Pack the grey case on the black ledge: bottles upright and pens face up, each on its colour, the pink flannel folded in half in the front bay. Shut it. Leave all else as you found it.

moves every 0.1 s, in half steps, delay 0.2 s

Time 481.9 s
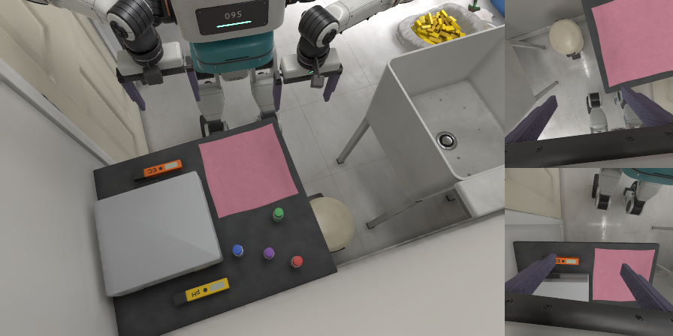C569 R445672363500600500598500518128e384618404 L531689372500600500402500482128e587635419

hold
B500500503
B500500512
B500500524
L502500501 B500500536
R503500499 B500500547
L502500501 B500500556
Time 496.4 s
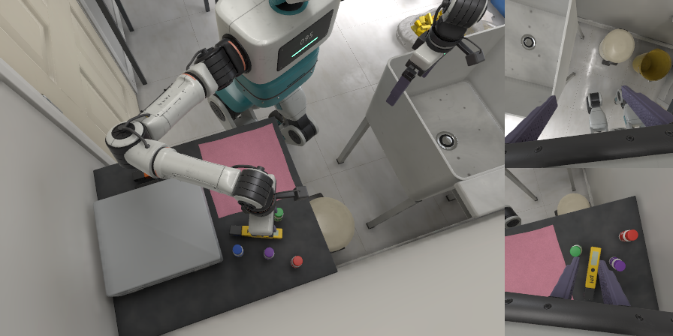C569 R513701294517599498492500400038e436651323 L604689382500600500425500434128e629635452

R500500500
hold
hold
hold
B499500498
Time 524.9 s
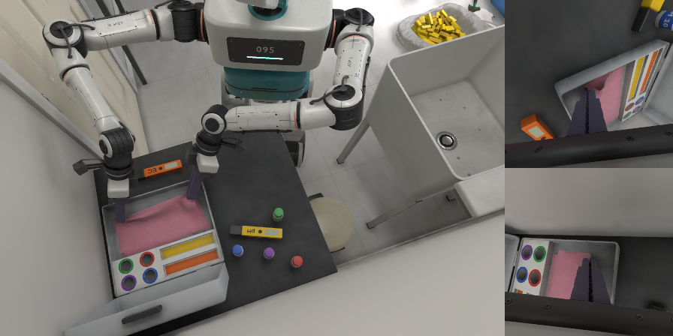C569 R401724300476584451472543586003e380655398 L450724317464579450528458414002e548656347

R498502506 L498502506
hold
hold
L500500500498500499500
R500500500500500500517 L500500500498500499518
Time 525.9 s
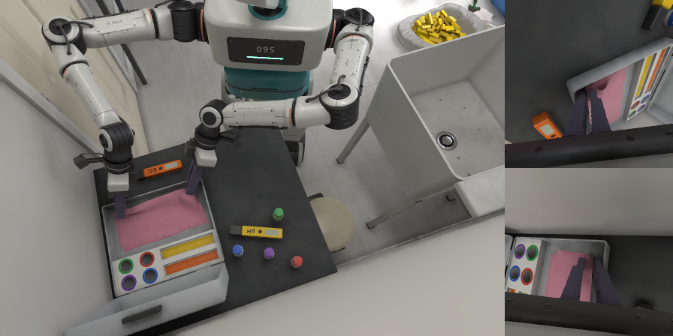C569 R400725303476584451472542586020e379656400 L449725319464578449528457414020e546655347

R500498500 L500494504
R499484502 L507460509
R500466504 L522424515503500499500
R504460508 L552430521506498496500
R505462508 L578456527511498493500
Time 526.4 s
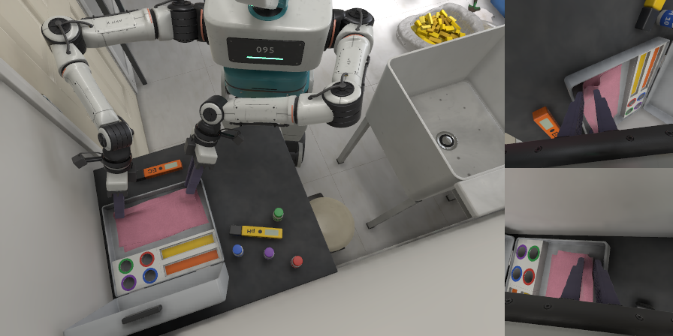C569 R400721303476584451472543586020e378655401 L451716321464579450528458414020e549651348

R508464512 L592480528514498492500e577472499
R511466517 L598494528514496490500
R513474522504498495500 L602502529514496490500
R516480525507496492500 L602504529514498490500
R519486528508496490500 L602502529514498490500
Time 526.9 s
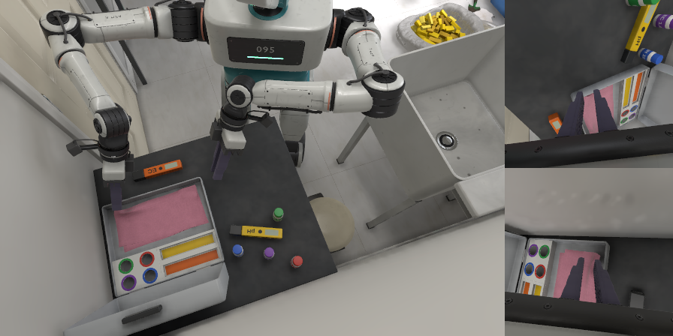C569 R403712307478585451472542586020e378653404 L476710328471586458528466410020e570644348

R522490532508498490500 L601502531514496490500
R522494534508498490500 L601502531516496491500
R521496536510496491500 L602502529517496489500e581502524
R523498536508496490500 L602502529515496488500e581500530
R523498536508498490500 L601502531514498490500e581508534
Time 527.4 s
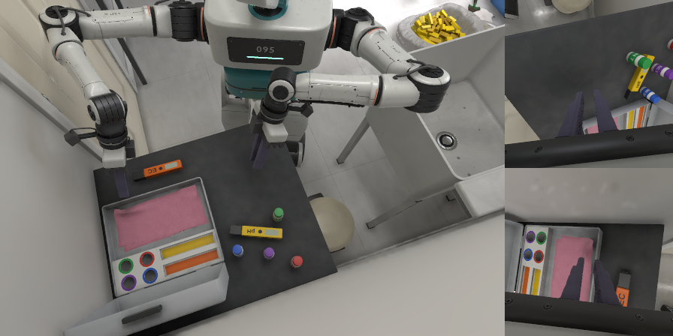C569 R409709316487590458473538588020e376654408 L504710336479593469528476407020e593645352

R524498534508498490500 L601502531514498490500e580512538
R524498534508496490500 L602500529514496490500e576514543
R523498536508496490500 L602500529515496488500e574516547
R523496536507498492500 L601502531515498488500e570520552
R524498534507496492500 L601502531514498490500e568524557
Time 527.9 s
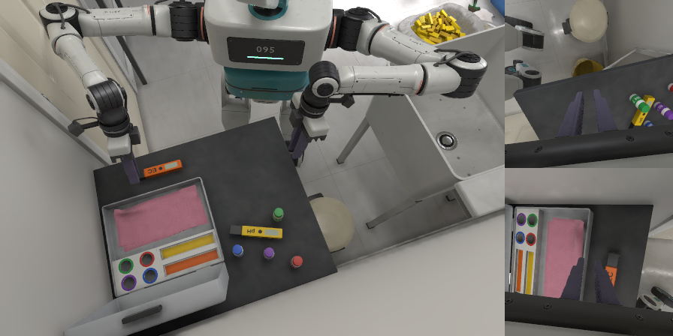C569 R415709326497593464473534590020e375655412 L532710345487597481529485405020e616648364

R522500534508496490500 L604500530514496490500e566526563
R520502531511496489500 L602500529514496490500
R519504528510496491500 L602500529515496488500
R514512525505498493500 L602500529515498488500
R511520521501500496500 L596500529514498490500
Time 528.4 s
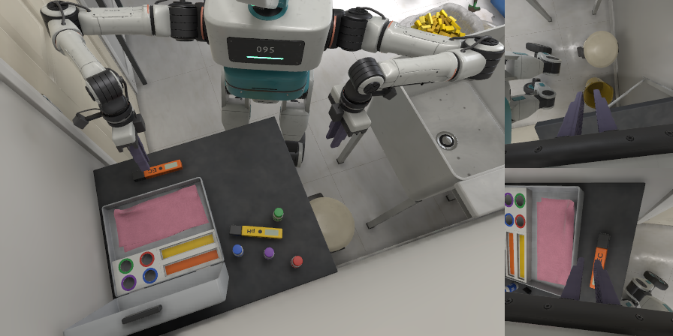C569 R421708334506595470473530591020e374657415 L557710352494600492530494405020e631654378

R508514514 L559500520
hold
L503500499503500497500
hold
hold
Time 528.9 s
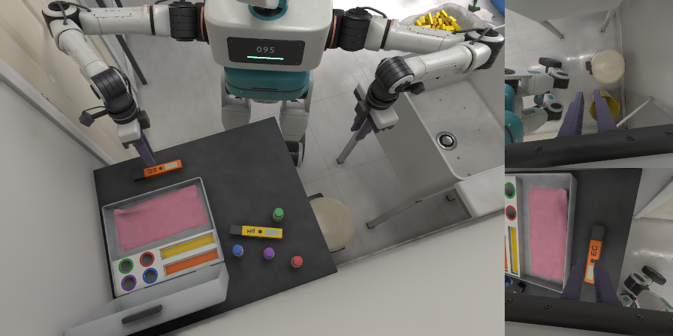C569 R423711338508595471473530592020e373659417 L573710357500600500531500405020e639661390

R500500500500500500524
hold
hold
hold
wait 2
R501504498
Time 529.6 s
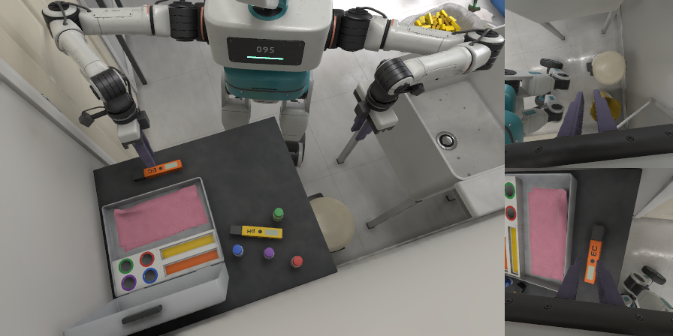C569 R423711338508595471473530592039e373659417 L573710357500600500531500405020e638661389

R500520496e500498500
R500538496502500501500e501498496
R500544496
R500544494
R500544494
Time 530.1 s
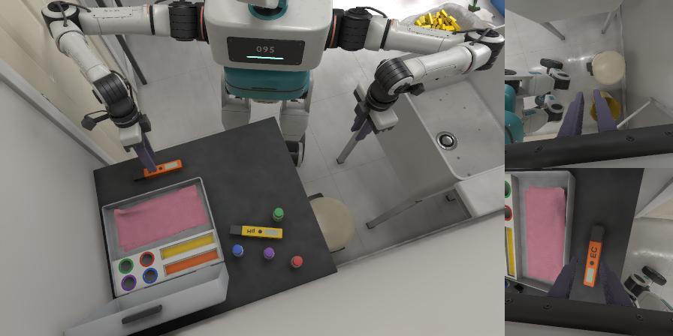C569 R423716337508596472473529592044e373659416 L573710357500600500531500405020e638660389

R500542496
R499526497
hold
R500500500
hold
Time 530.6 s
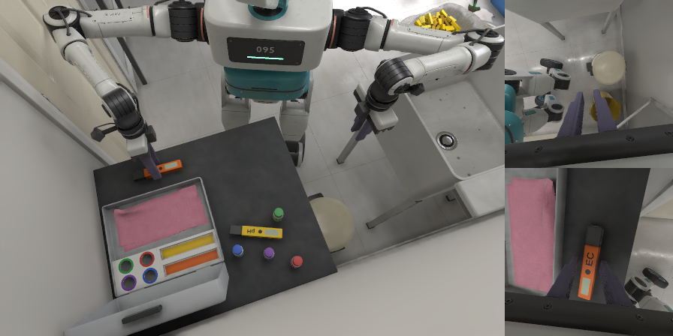C569 R423727336508596472473529592044e373661415 L573710357500600500531500405020e638661389

R500500500500500500477
hold
hold
hold
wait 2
R500492500
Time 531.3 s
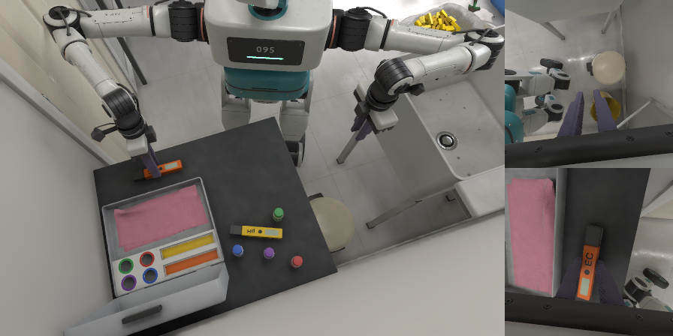C569 R423727336508596472473529592029e373661415 L573710357500600500531500405020e638661389

R503454499
R507418492
R525428462
R541458425500498500500e537442424
R548480405e548444411
R550488401498498499500
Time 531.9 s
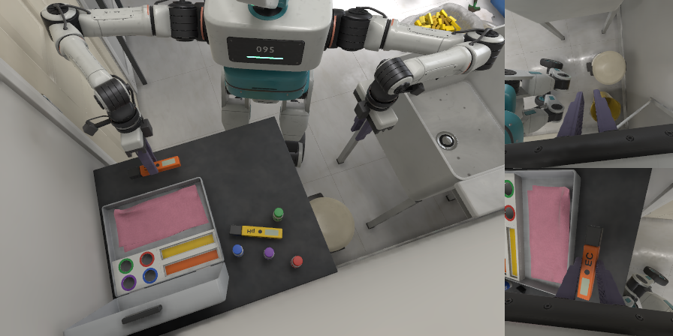C569 R425714333508596472473529592029e375656411 L573710357500600500531500405020e638660389

R550492401
R550492401498498499500
R550492401
R550494401497498501500
R546504404
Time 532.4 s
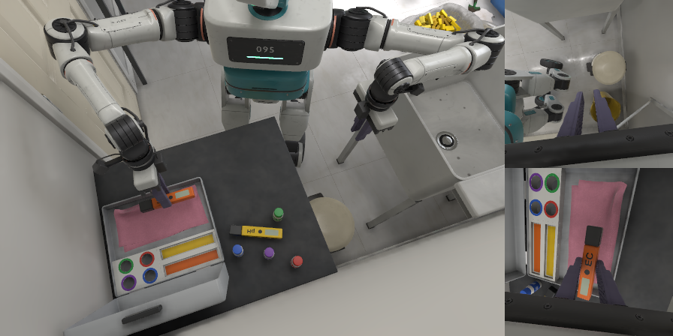C569 R440710303509596474471528592029e395645381 L573710357500600500531500405020e638660389

R540514415
R524512447496498499500
R507504481
hold
hold
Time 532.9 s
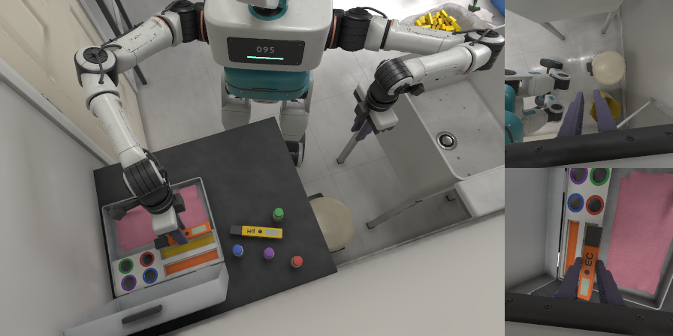C569 R450711283509596473470529591029e409648368 L573710357500600500531500405020e638660389

R507508470502502501500
R515516444
R518524434501502503500
R514524439
R509524463
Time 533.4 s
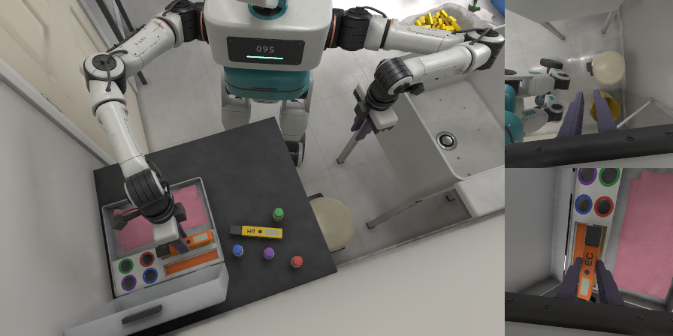C569 R452713277509596474471528591029e415650364 L573710357500600500531500405020e638660389

R504526484
R498524495
R498522499
hold
R500502500
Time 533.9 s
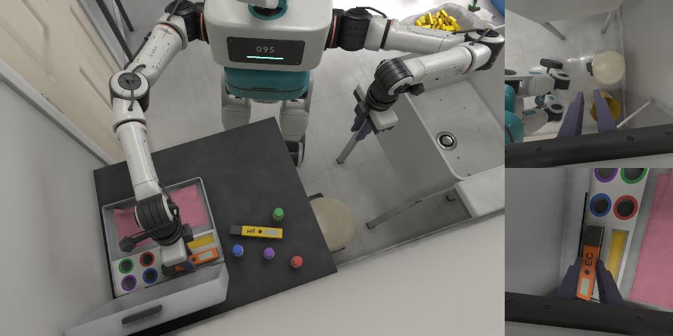C569 R454720268508596473471528591029e425657358 L573710357500600500531500405020e638660389

hold
hold
R500500500500500500510
R500500500500500500507
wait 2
R503494503
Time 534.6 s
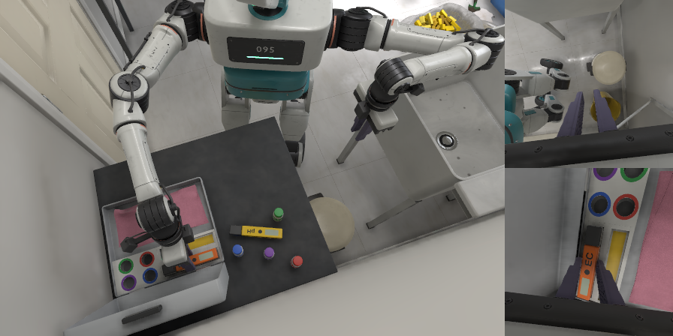C569 R454721268508596473471528591036e425657358 L573710357500600500531500405020e638660389

R517464513503504499500
R536438524504508500500
R564448534507516503500
R583476541510522502500
R590494544512524502500e555476497
